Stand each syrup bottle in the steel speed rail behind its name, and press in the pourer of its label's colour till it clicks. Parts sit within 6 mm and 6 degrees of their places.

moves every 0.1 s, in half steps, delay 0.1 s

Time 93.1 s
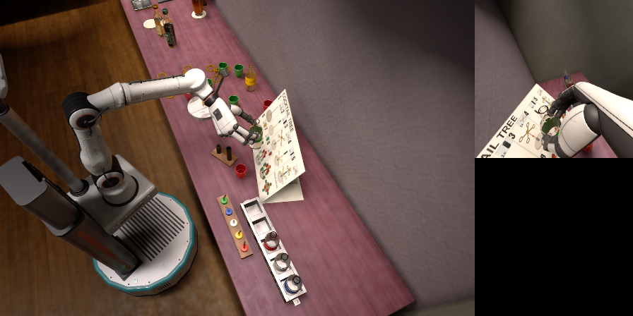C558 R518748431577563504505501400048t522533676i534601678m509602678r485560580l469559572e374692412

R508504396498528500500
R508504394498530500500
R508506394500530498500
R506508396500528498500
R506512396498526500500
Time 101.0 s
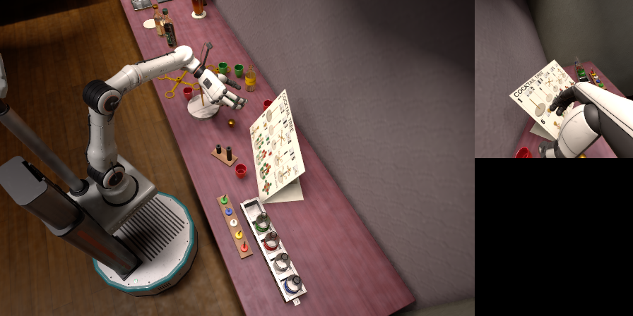C558 R504760496575563520526500403075t522518677i534615678m509615678r486557594l469555584e383698433

R502506604502478498500
R502508604500478500500
R502510604500478500500
R504514604502478498500
R504520604502478498500
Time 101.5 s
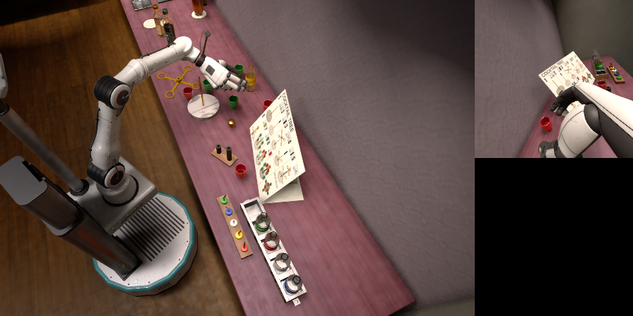C558 R504762525570563533543499410075t522518677i534615678m509615678r486557594l469555584e387705445

R506528596502480500500
R509538586502482500500
R513544566502486498500
R512542538502490498500
R509530514
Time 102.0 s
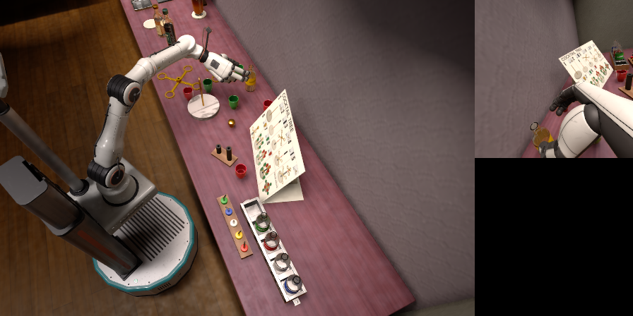C558 R506772548565562543555499417075t522518677i534615678m509615678r486557594l469555584e392715457

R504514502
hold
hold
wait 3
R502498496
hold
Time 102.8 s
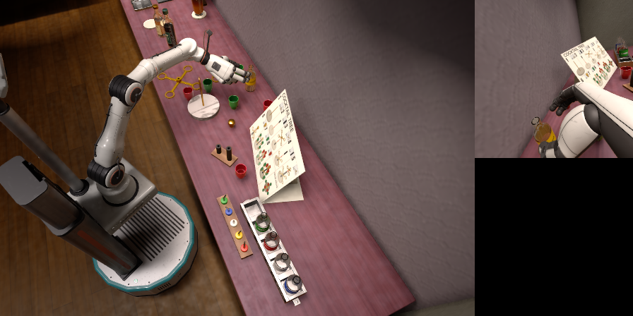C558 R507774549565562544557500418075t522518677i534615678m509615678r486557594l469555584e393716459

R502498496
hold
hold
R510512504
R520526511
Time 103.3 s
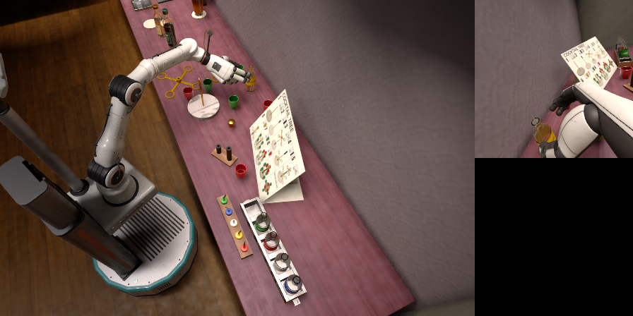C558 R507775549565562544557500418075t522518677i534615678m509615678r486557594l469555584e393716458

R531540519
R535544523t500503500i500497500m500497500
R533540519t500505500i500495500m500495500
R525530513t500502500i499499500m500499500
R512514506t500509499i499496499m500496499r500500498l501500498
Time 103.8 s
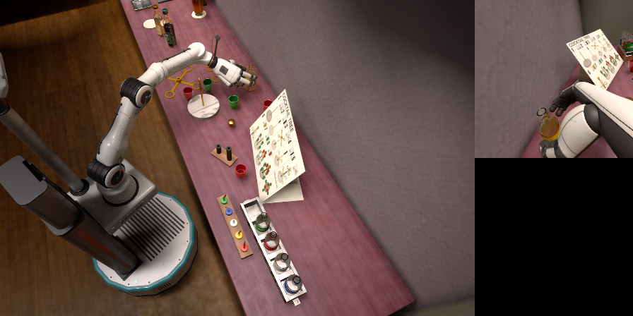C558 R515786555565562544556500417068t522522677i534611678m509611678r486557594l469555584e399726465

Rt500501500i500498500m500499500r500500501l501500500
Rt500507500i500495500m500495500r500500498l501500499
Rt499498500i500500501m500500501r500500501l500500501
Rt499501500i500498500m500498500l500500501
Rt500505500i500493500m500494500
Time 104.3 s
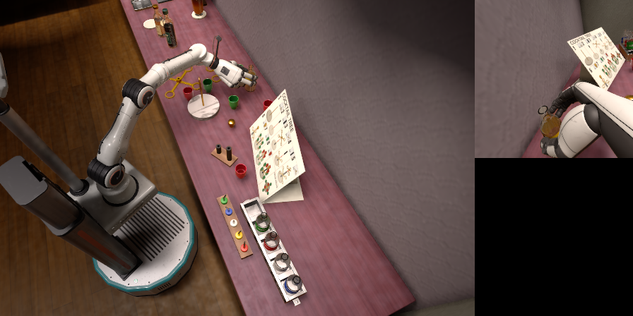C558 R516787555565562544557500418061t521526676i533608678m509608678r486557593l470555584e400728466

Rt500511500i500487500m500488500
Rt500501500i500498500m500497500
Rt500505499i500499499m500499499r500500499l500500499
Rt501515497i499496498m500496498r500500496l501501497
Rt502522495i499490498m500491497l501501496
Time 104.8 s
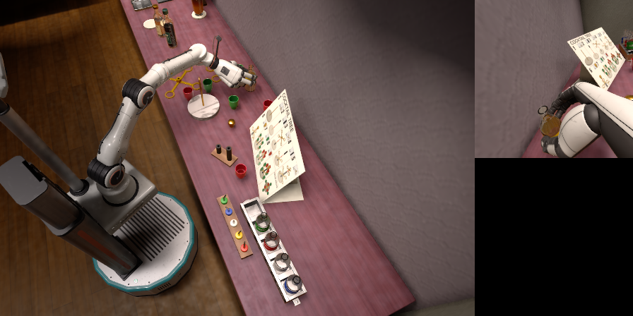C558 R516787555565562544557500418050t521531676i534602678m509603678r486557593l470555584e400728466

Rr500500496l501501496
R500494498t501521496i499488498m500489497r500500496l501501496
R500480498r500500496
R500462498r500501496l500501497
R498438496t502521495r500501496l500500497
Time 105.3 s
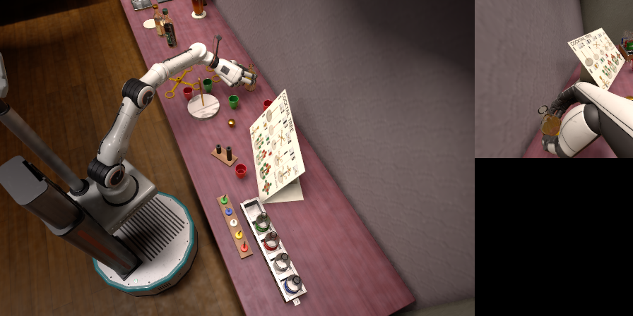C558 R517785556565562544557500418047t521532676i534600678m509602678r486557586l470557577e400728466

R498426496r500501496l500501497
R498432498
R500452498r499501497l500501498
R500476498
R500490498r499502498l500501498
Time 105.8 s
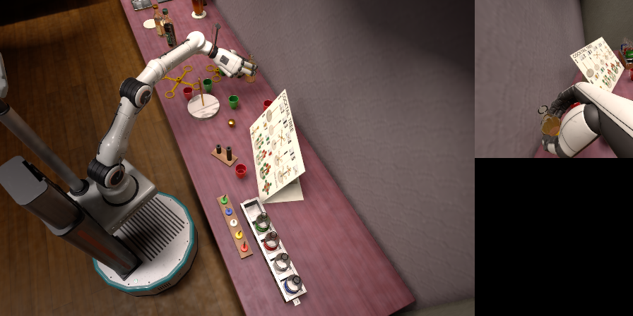C558 R516770555565562544557500417047t521532676i534600678m509602678r486558581l469559573e399725465

hold
hold
R500480492500502500500m499489497r500502499
R499460484500506500500
R496442460502512500500
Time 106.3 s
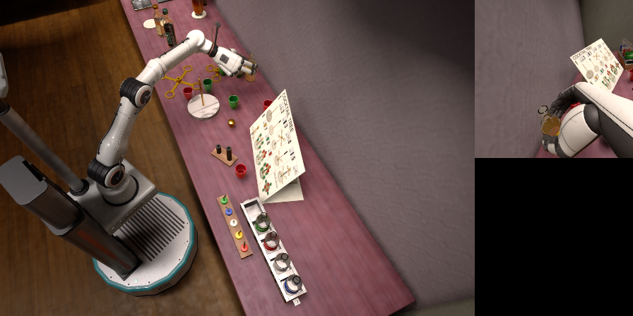C558 R516767555565562543556500417047t521532676i534600678m509602678r486561579l469559572e399725464

R495440436500518500500
R497446414500520500500
R498462402500522500500
R498470392500522500500
R498476392500522500500
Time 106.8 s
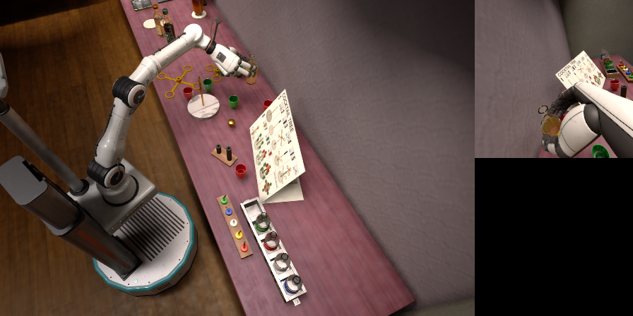C558 R516754534572562532541500409047t521532676i534600678m508602678r486561579l469559572e396717457

R498480392500522500500
R498484392498524502500
R498486392498524502500
R498488390500524500500
R498490390500524500500
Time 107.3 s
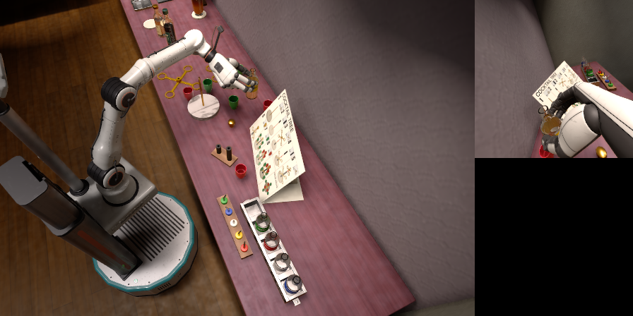C558 R516749505577562518522500403047t521532676i534600678m508602678r486561579l469559572e393707445

R498490390498524502500
R498492392498524502500
R498494392500524500500
R498496390500526500500
R498498390498526500500
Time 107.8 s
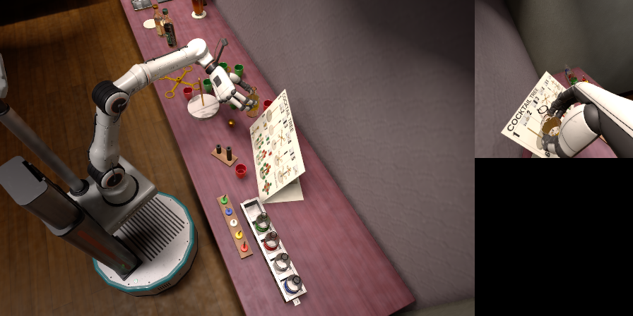C558 R516747475579562502502501400047t521532676i534600678m508602678r486561579l469559572e390701434

R498498392498524500500
R498500392500524500500
R498500390500526500500
R500502392498526502500
R500504392498524502500
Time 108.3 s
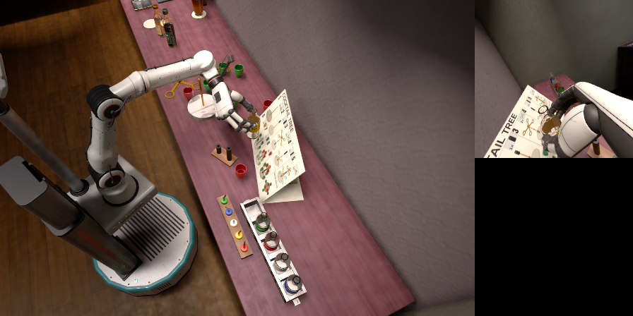C558 R516747445577562485480501402047t521532676i534600678m508602678r486561579l469559572e388698426

R498506392500524500500
R498506390500524500500
R498508390498524500500
R500512392498522500500
R500516394498522500500
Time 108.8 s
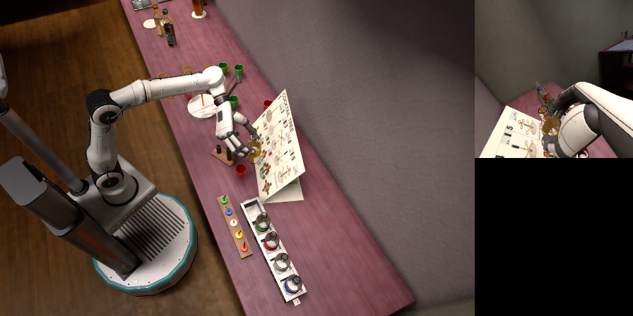C558 R516750415572562469461500408047t521532676i534600678m508602678r486561579l469559572e389696419

R498518392498524500500
R498522392500524500500
R500526396500522500500
R500534402498522500500
R499550416498522500500
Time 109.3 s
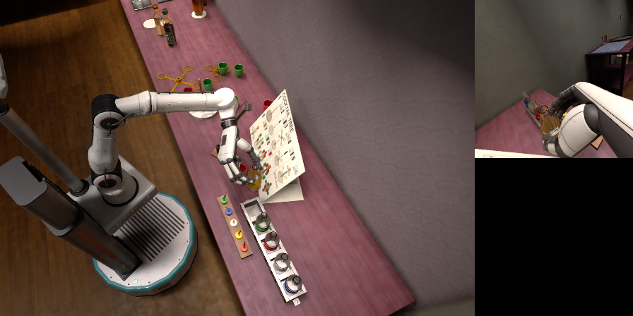C558 R516756385565562456443500418047t521532676i534600678m508602678r486561579l469559572e393697415

R499560434500520500500
R498558460500514500500
R497546484498508500500
R498524498
hold
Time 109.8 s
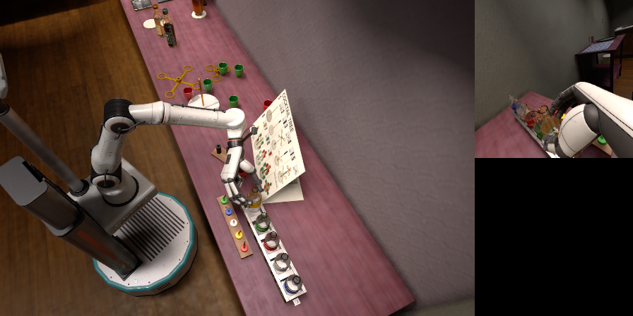C558 R516770372558562447433500426047t521532676i534600678m508602678r486561579l469559572e402701413

hold
R496498500
R496500500
R498508500
R498518502
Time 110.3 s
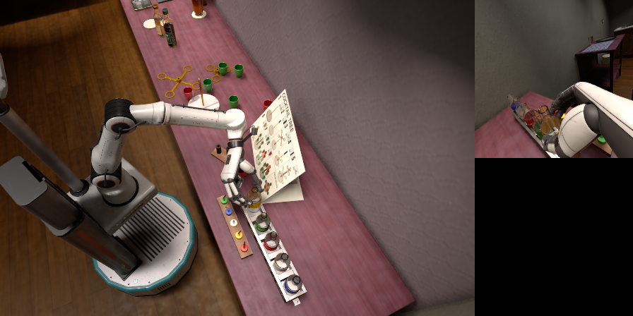C558 R516770372558562447433500426047t521532676i534600678m508602678r486561579l469559572e402701413

R498522502
R498520500
R498524500
R496528500
R498534500
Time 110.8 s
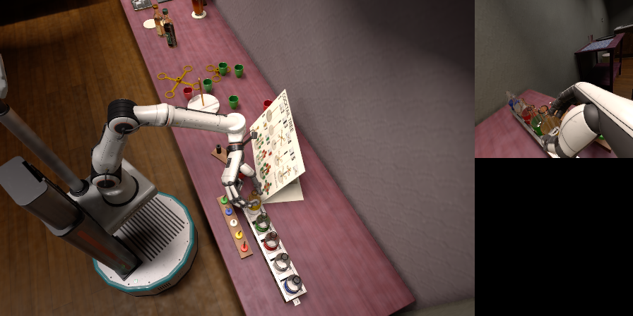C558 R516778373558562447433500426047t521532676i534600678m508602678r486561579l469559572e404702414

R498536500
R498530500
R498520500
R498510500
hold
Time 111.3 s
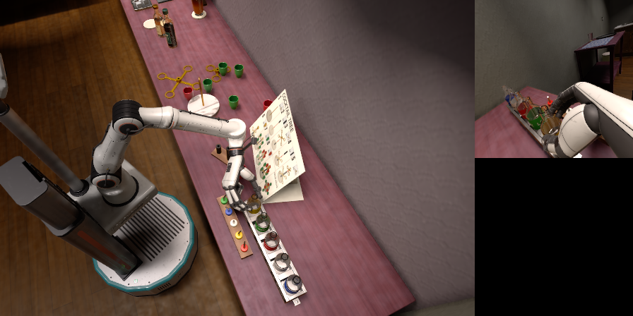C558 R516785373558561447433500426047t521532676i534600678m509602678r486561579l469559572e407704414

hold
Rt502516497i498492499m500492498
Rt501506499i499497499m500497499
Rt500499500i500501500m500501500
Rt500499500
Rt500499500i500502500m500502500
Rt500498500i500502500m500502500
Rt499495500i500505500m500505500r500499502l500499502
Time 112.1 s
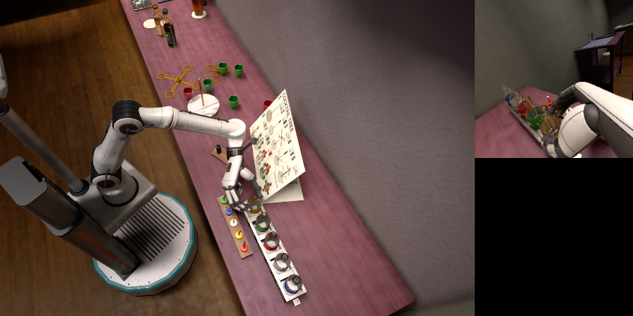C558 R516786373558562447433500426052t522530677i534603678m509604678r486561579l469559572e407704415

Rm500503500l501496504
Rr500497508l500499506
Rr500498506l501497506
R496496500t500498500i500502500m500502500r500496506l501499508
R492486504t500497500i500504500m500504500r500498505
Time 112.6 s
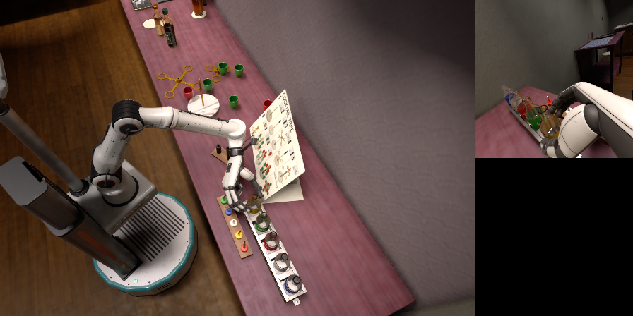C558 R516786373558562447433500426061t521525677i534607678m509608678r486558587l469556579e407704414

R486472511t500497500l501500503
R481450517r500500503l501500502
R475436521r500501502
R471430525r500501502
R471432525500502500500
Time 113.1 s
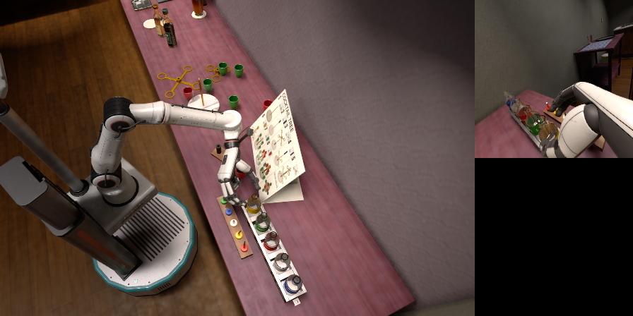C558 R511774377558562447433500426068t521522677i534611678m509611678r486556593l470555585e401701414

R479446517
R486464511500500500500
R492482504
hold
hold
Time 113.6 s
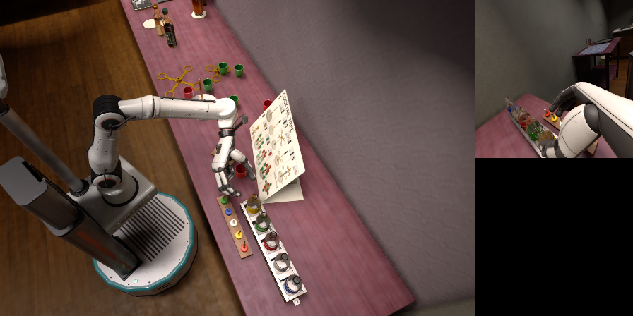C558 R507764380558562448433500426068t521522677i534611678m509611678r486557593l470555585e394698414

R500500500
hold
Rt500496501i498506502m500493498
Rt500485502i495518502m498471482
Rt500474501i492523501m499454454
